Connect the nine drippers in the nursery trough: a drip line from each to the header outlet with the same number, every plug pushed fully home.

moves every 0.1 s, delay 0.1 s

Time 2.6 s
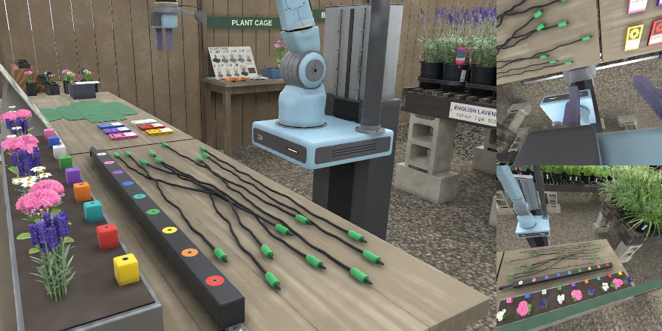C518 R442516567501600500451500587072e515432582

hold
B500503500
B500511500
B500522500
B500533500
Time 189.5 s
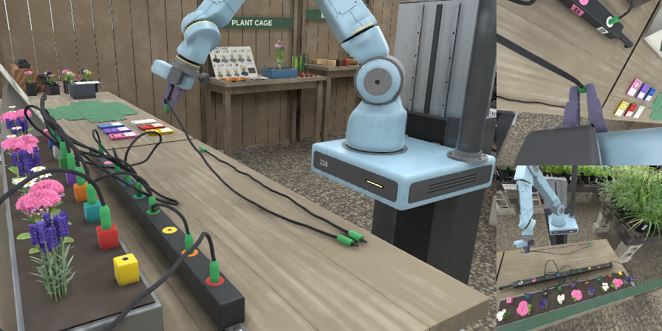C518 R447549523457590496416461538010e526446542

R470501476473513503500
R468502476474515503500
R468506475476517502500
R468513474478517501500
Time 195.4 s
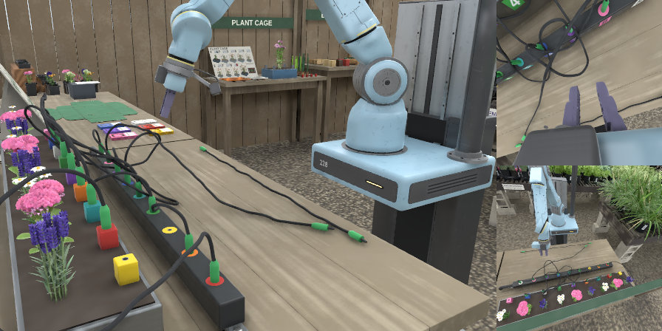C518 R454548490472596492477501597024e525445519

R553505455503514475500
R554504454502514474500
R553503454500513474500
R554503453499513474500
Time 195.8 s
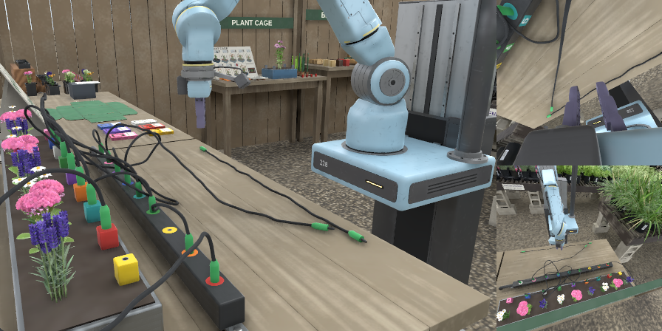C518 R477550471507600499499501600024e525446507

R553505453498513475500
R553508453496513476500
R549514455495512478500
R546524457495512479500
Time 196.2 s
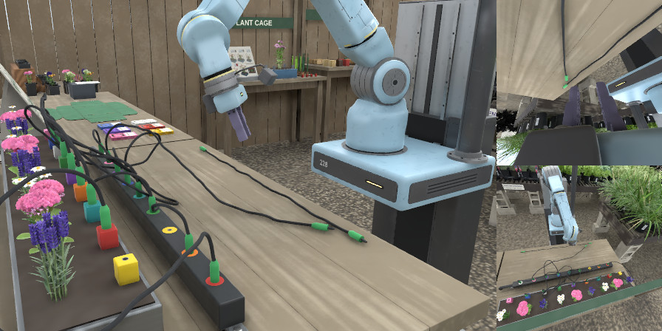C518 R500552451541591491519500598024e521451500

R542536460494511481500
R535545467494509484500
R526545475496507488500
R517536483
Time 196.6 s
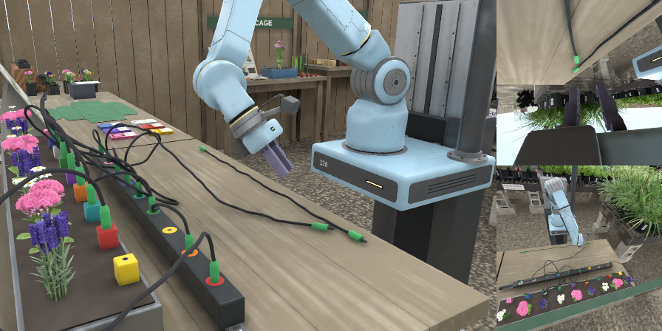C518 R518566434562575477535500594024e510464492

R509522491499501499500
R504510497
hold
hold
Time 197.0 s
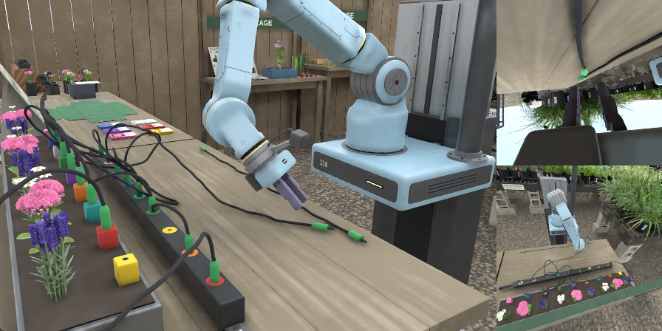C518 R523577430564572474538500593024e505473488

hold
R507505497500502500500
R515510494500504500500
R518516492500504500500
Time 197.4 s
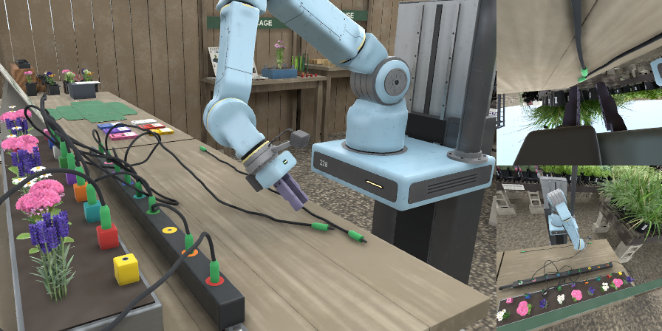C518 R524578429564572473539500592024e505473487

R517519493500505500500
R511516495
R505511498
R501506500
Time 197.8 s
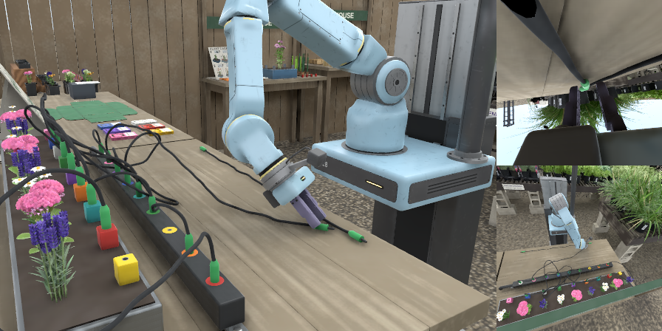C518 R531585427562572469544500590024e503478484

hold
R500501500500500500476
hold
hold
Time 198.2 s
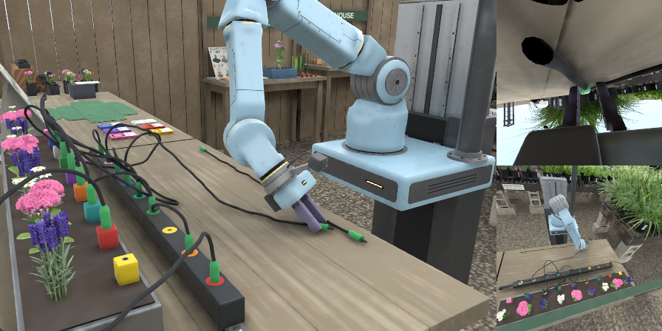C518 R531586427562572469544500590023e503479484

hold
hold
hold
hold
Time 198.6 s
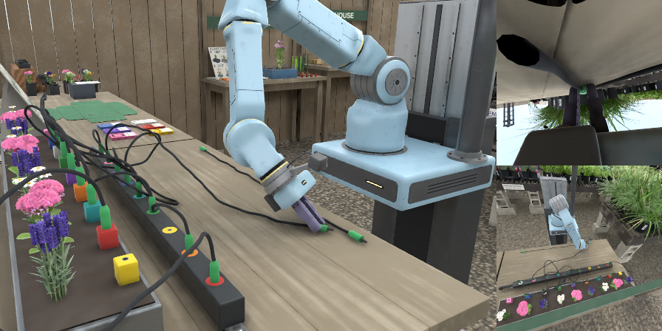C518 R531586427562572469544500590010e503479484

hold
R499493500
R497482501
R493462505501499503500e519467511
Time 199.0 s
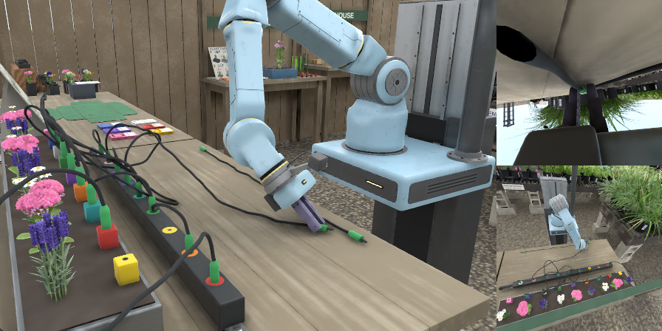C518 R531585427562572469544500590010e503478484

R487447509503497507500e533452513
R484441511505495510500e542448513
R481441512506495511500
R478442514506494512500
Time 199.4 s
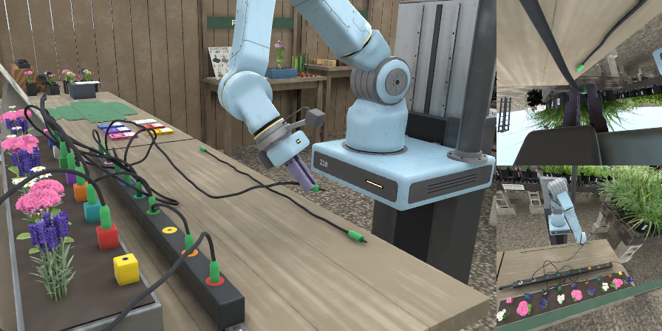C518 R526565430556578474541500591010e516460490

R473444517505494514500
R465453521505494514500
R457462525506494515500
R448475530506493516500
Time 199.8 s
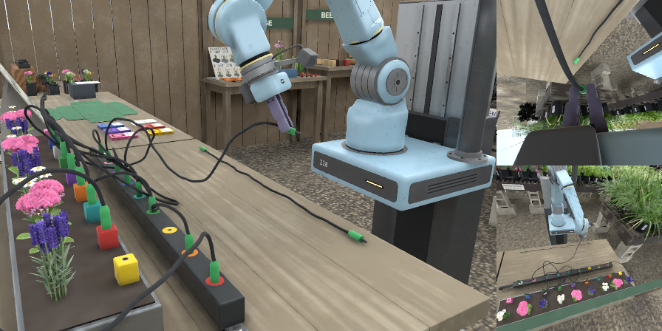C518 R514541437541590485533501594010e532445497

R444487533505493516500
R441495534504493516500
R441500534504493517500
R441501535504494518500
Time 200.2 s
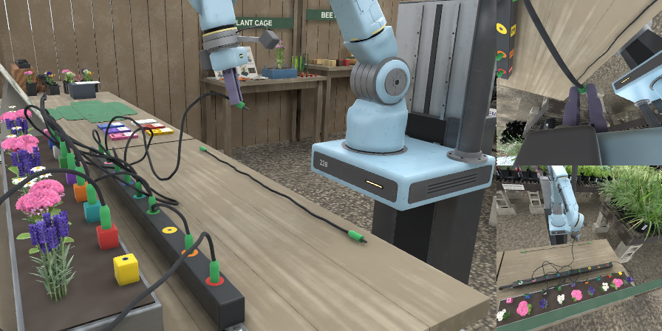C518 R490533451520598495523501597010e534443501

R439501535504493518500
R440501534503493518500
R439501534502493519500
R439500534502493518500e484507512
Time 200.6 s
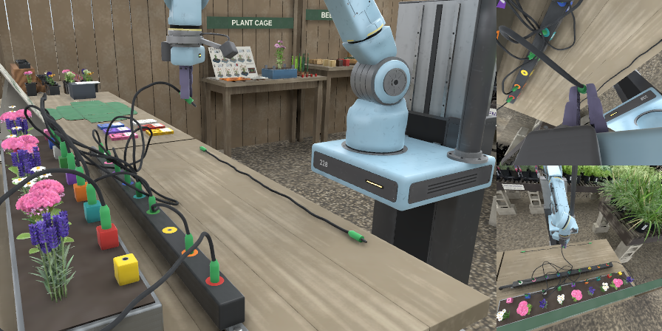C518 R465533465494600501512500599010e530444504

R440500533502493518500
R439500534501493518500
R441500533500494517500
R441499533500494517500
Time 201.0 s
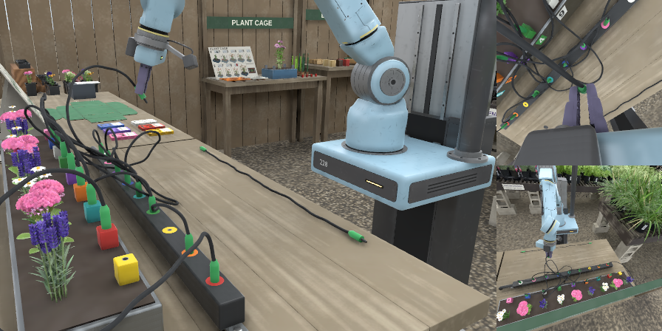C518 R439533480468595501501500600010e523448509

R441500533500494517500
R441500533499494516500
R440500533498494516500
R441503532498494515500
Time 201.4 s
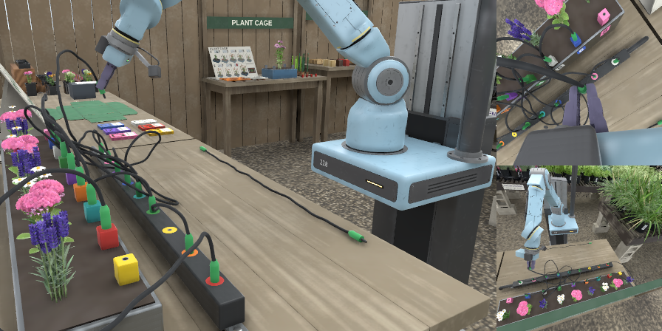C518 R413532494447585496492500600010e512455516

R442509529499495514500
R443521523499496511500
R447531517498497509500
R461533510
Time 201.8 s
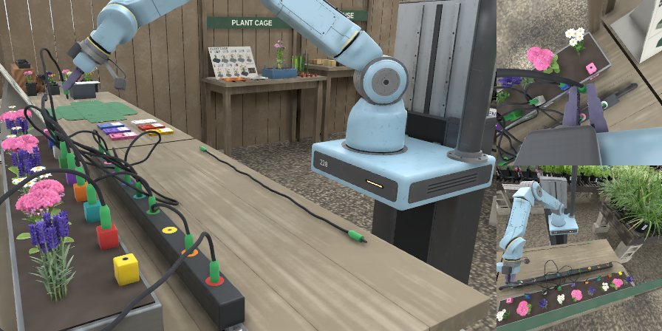C518 R388536506432573490485500599010e499470526

R477527503
R490515499
hold
hold
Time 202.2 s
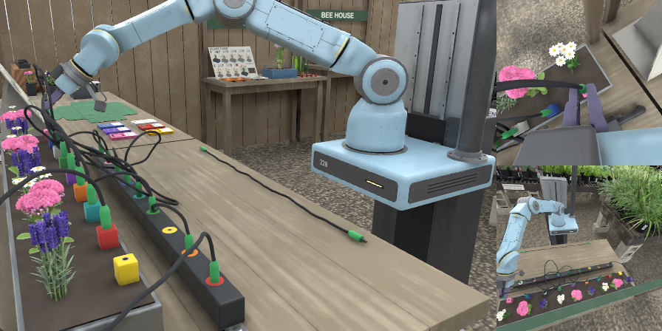C518 R377547508429570488483500599010e490485528

R500501500
hold
hold
R500506500500500501500
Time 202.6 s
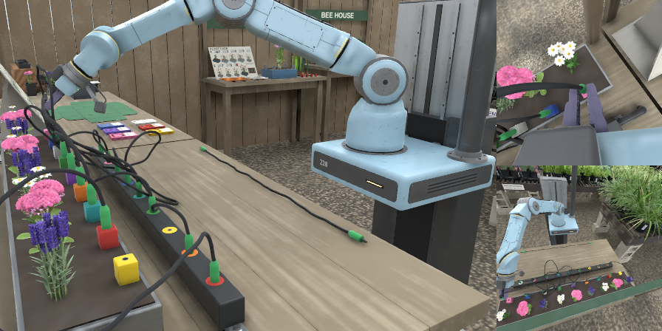C518 R377547508429570488483500599010e490486528

R500512500499500501500
R500514500
R500511500
R501510500
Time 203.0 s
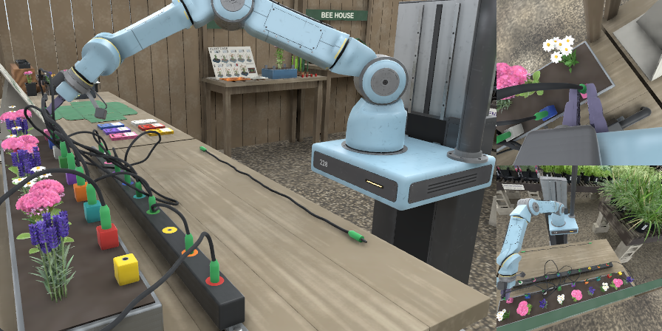C518 R377551508429569487483501599010e489487528

R500509500
R500507500
R500506500
hold
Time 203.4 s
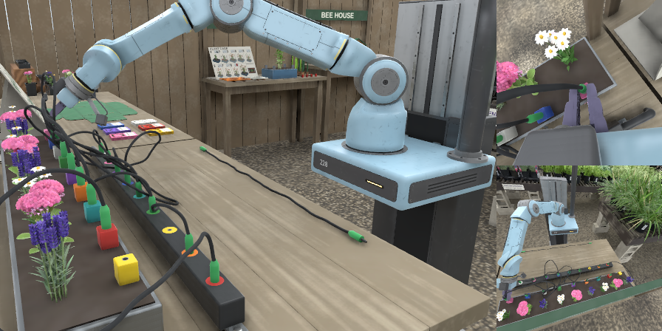C518 R377555508428569487483501599010e488488528

hold
hold
R501509500500500498500
R501515500500500497500
R502520500501500496500
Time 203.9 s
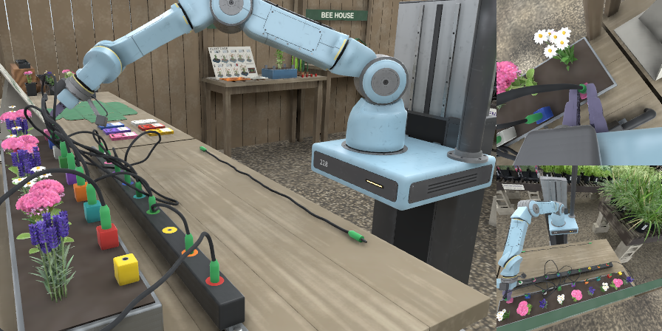C518 R377555508428568487483501599010e488489528

R503526500501500494500
R503527500500500493500
R503525500
R502525500
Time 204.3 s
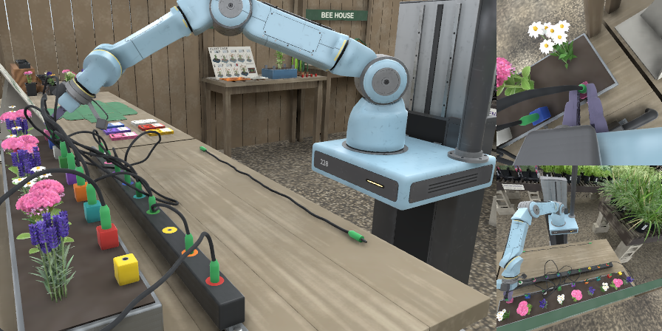C518 R377557508429569488483500599010e487490527

R502524500
R502518500500500495500
R501510500499500497500
R501503500499500498500
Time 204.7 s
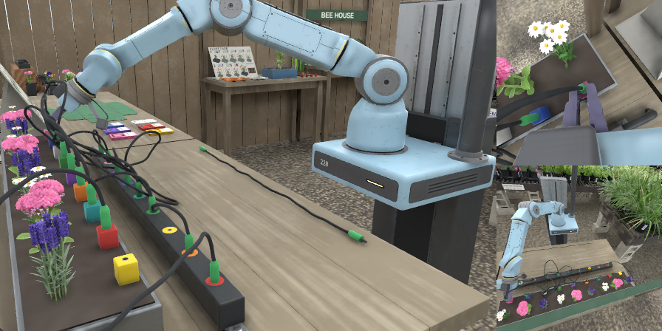C518 R377557508429569488483500598010e487490527

R500498500499500500500
R500497500
R500496500
hold
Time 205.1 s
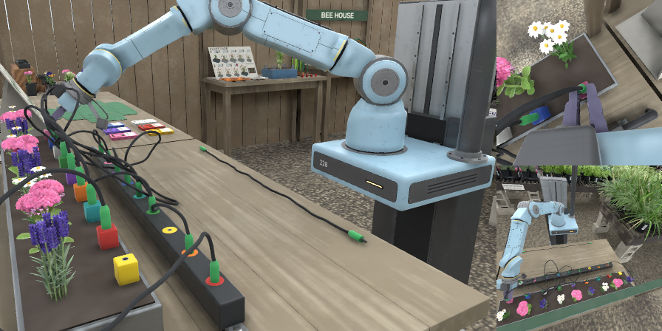C518 R377557508429569487483500598010e488490528

hold
hold
hold
hold
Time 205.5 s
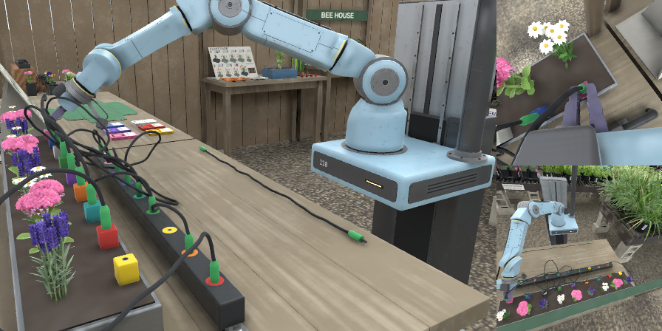C518 R377557508429570487483501598010e488490528

hold
hold
hold
hold
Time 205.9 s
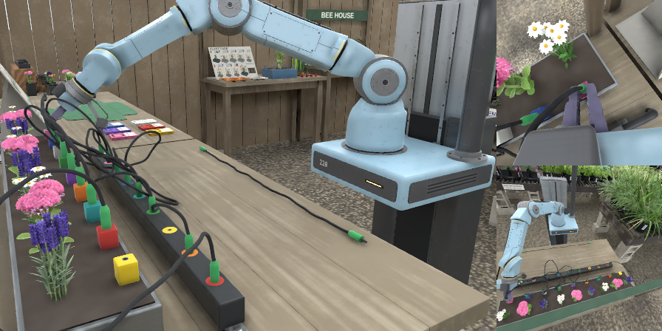C518 R377557508429570487483501598010e488490528

hold
hold
R500497500500500501514
R500498499
R502502500
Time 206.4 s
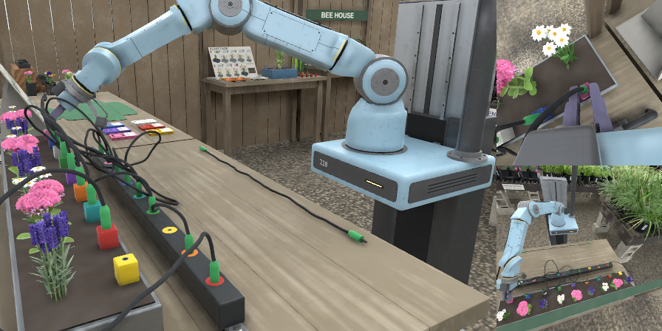C518 R377556508429569487483500598019e488490528

R504503499
R512491500
R522479502500501500500
R532464506501503499500
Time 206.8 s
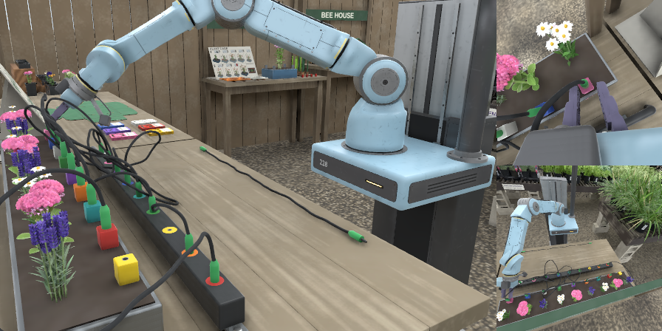C518 R380553508429569487483501599024e489486528

R537456505502505498500
R545462494503508498500
R551476483503510497500e541455455
R550490477502511496500e537467451
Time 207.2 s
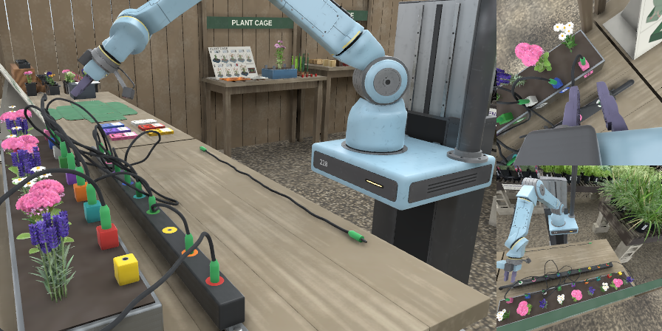C518 R398537508429570496492498600024e503464521

R547500478501511496500e532478451
R545506475501510496500
R548508472500511495500
R550508471498512494500
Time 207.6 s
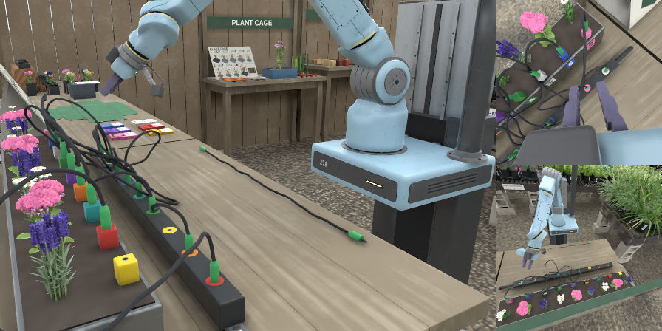C518 R419537497433574508508497600024e519453500

R554510470496513492500
R557510468495513491500
R558511466493513489500
R559511464490513488500
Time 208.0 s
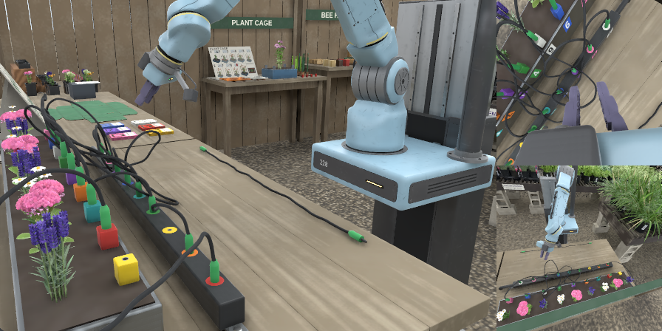C518 R443540484444582514527501596024e534448485

R559511465489513486500
R560510465488512484500
R560510463486511482500
R560510463484511480500
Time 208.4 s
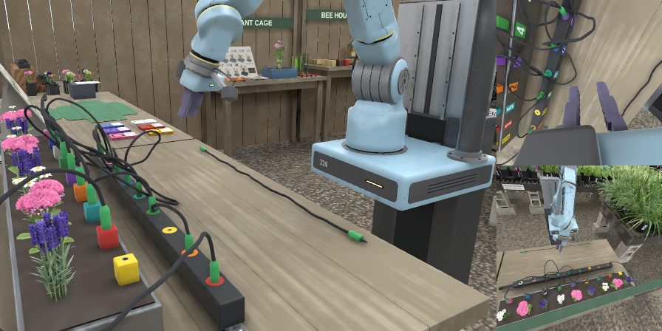C518 R468544470465593508546510588024e545443485

R560509463483511479500
R562508462482511478500
R562508461481510477500
R560509462482509477500
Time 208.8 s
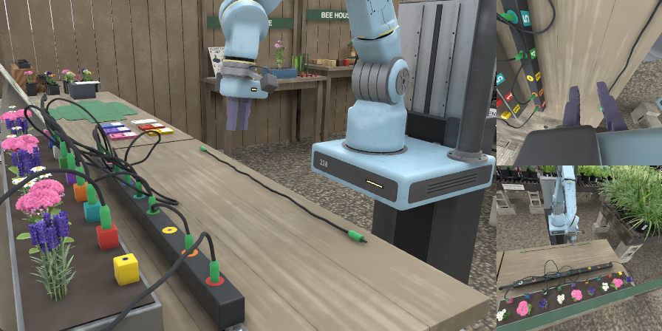C518 R495548454494599486564514575024e547440491

R558510463482509478500
R554512466483509480500
R545516471485508482500
R537520476487507485500e468515501
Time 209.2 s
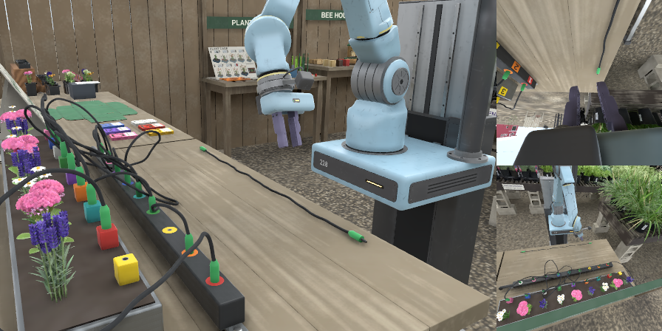C518 R519553439519590461578510562024e544440494

R532523478489506486500e462520501
R528525482490505488500e459525499
R523527485492504490500
R520529487493504491500e464531488
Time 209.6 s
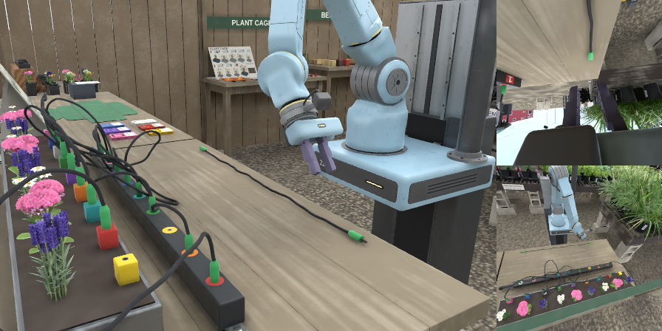C518 R532563431531579446585504553024e529448494

R518529487493504493500e476529476
R515528490e488524470
R511523493e494518475
R505512497e498510488
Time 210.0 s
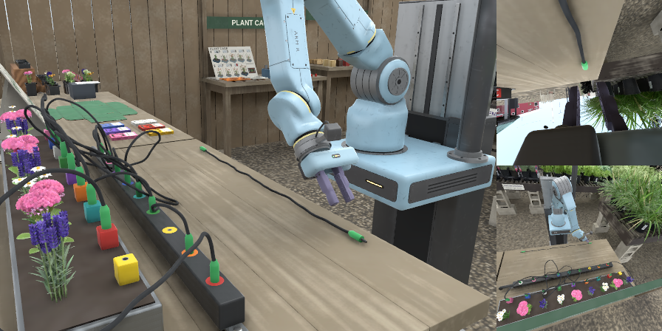C518 R539575426534572440587501549024e519460485

hold
hold
hold
R504504493500500499500
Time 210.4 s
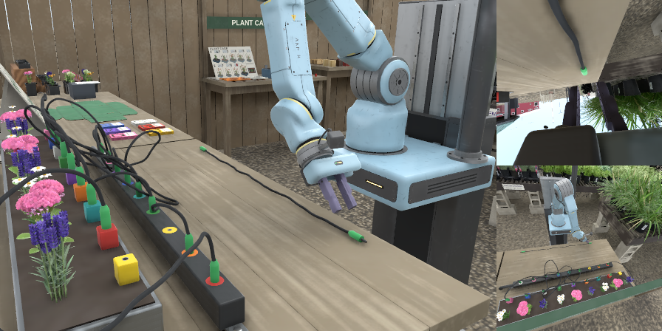C518 R540577426534572439587501549024e518462482

R507510486
R509516483
R509519485
R506517490
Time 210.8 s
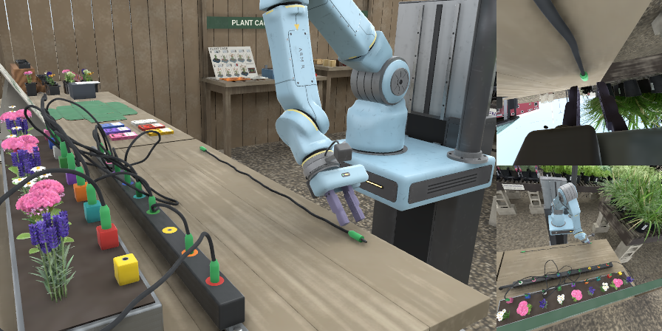C518 R543582420535572440587500549024e518466476

R502512495
R500506499
hold
R500501500500500500475
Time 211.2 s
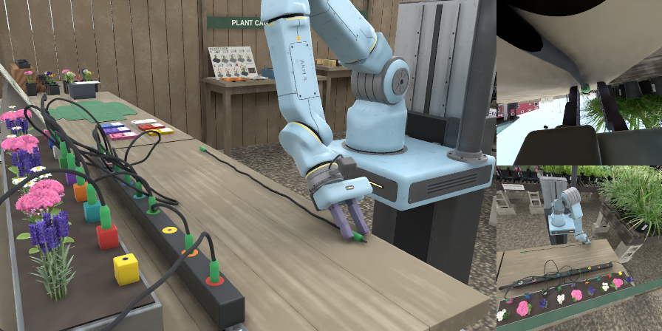C518 R544586418535572439587500550024e518471470

hold
R499501500500500501500
hold
hold
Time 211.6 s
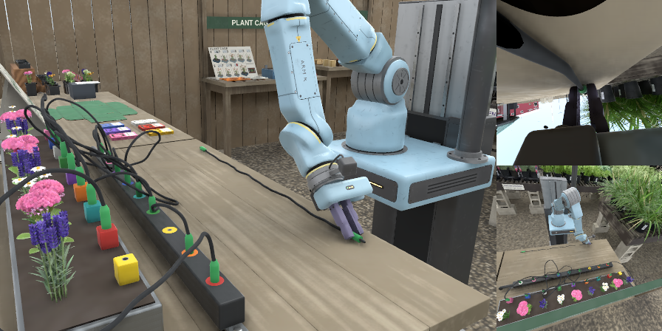C518 R544586419535572440587500550011e518471470

hold
hold
hold
R499493499
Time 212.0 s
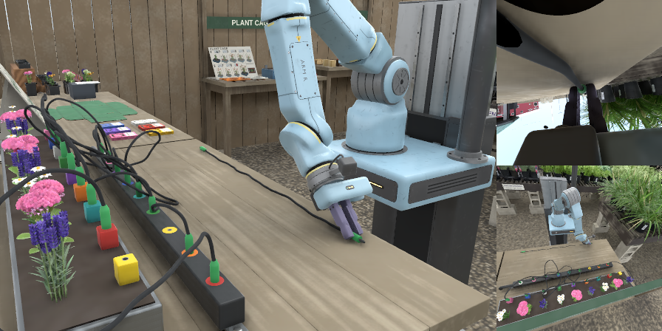C518 R544586418535572440587500550010e518471470

R497483499500499501500
R494467500500494506500
R490455500501489511500
R488453499502486516500
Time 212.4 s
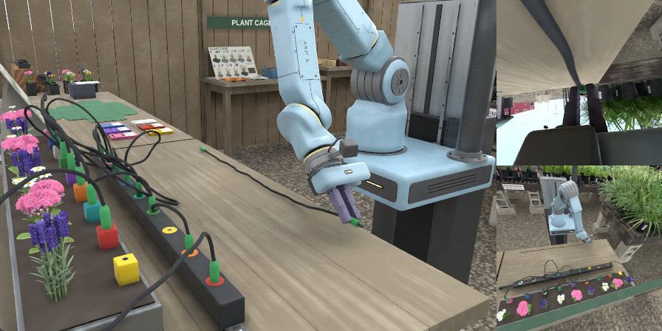C518 R542576418534574442583505555010e521464475

R485459499502485519500e539463516
R481464498502485522500e546468507
R478469497503487524500
R472476496504488525500
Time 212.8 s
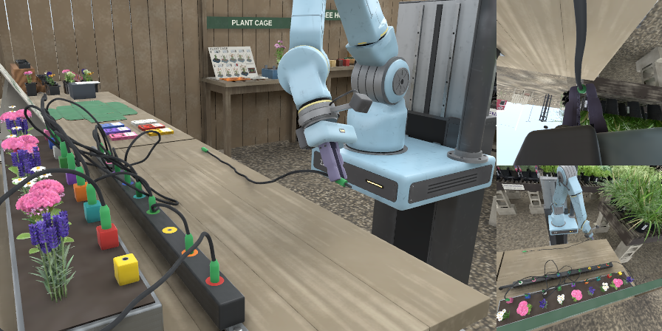C518 R535558418522584450564526572010e537447484

R467480496505489526500
R463487496506490526500
R462492496508491526500
R461496495509491527500
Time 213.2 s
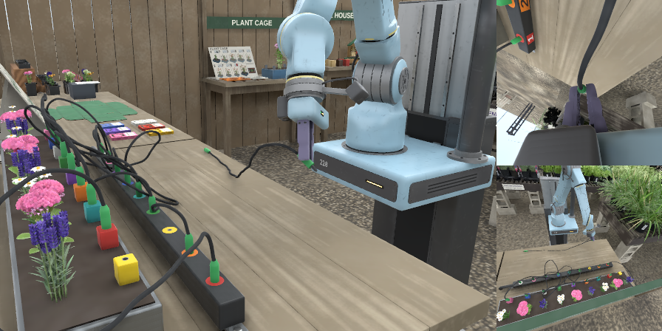C518 R520550416495591459538540583010e551442482

R461498495510491526500
R459500496512491526500
R459501496513490526500
R459502495514489525500
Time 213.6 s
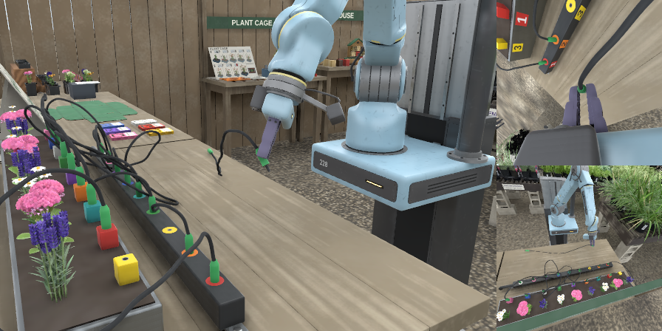C518 R502549414465589470510535593010e562445471

R458503495514488523500
R456507494514486523500
R455512494514485521500
R457524492512486517500
